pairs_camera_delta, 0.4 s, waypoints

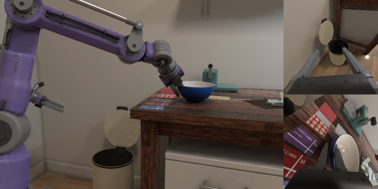R 155 -11 928, 39 51 77, 80 -59 -2, 17. L -453 80 1288, 83 43 34, 29 18 -94, 80. Camera 956, 0 -98 -18

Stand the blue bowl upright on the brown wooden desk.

R: position x=+0 y=+3 z=+1 rotation rx=-0.1 ry=+0.1 rz=-0.4 grip=-17 | L: position x=+0 y=-1 z=+0
